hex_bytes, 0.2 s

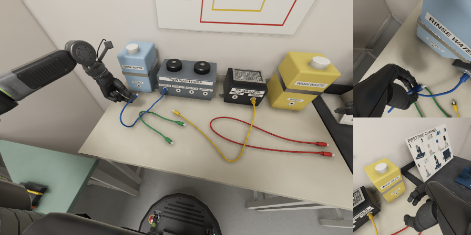R 439 270 222, -31 76 56, 93 13 34, 29, tips 15 25 124, 24 69 125, 6 69 125, -10 41 66, -22 39 60. L -204 395 403, 75 61 -26, 52 -78 -34, 8, tips 15 -37 124, 24 -61 126, 6 -60 124, -10 -43 56, -22 -42 50. Base. Head 12 46. Camera 482, -2 80 60, 100 3 0

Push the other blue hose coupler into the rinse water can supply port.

800800800800800800B2680080080080080080080080080080080080080080080085D6E77C37748EB604FFF8097CA7D67F582D7ED8028177ED800800800800800800800800800800800
